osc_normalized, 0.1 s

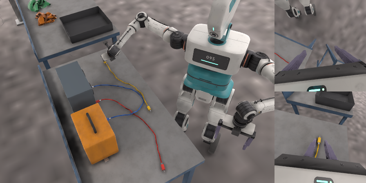R 159 -755 930, -32 -59 -74, -88 47 0, 36. L 516 242 1041, 0 0 -100, 0 100 0, 128. Base. Camera 1212 156 2093, -56 -35 -75, -48 88 -5

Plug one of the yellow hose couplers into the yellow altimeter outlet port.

[-0.007, -0.019, -0.026, 0.000, 0.000, 0.000, 0.44, 0.000, 0.000, 0.000, 0.000, 0.000, 0.000, -1.00, 0.000, 0.000, 0.000]
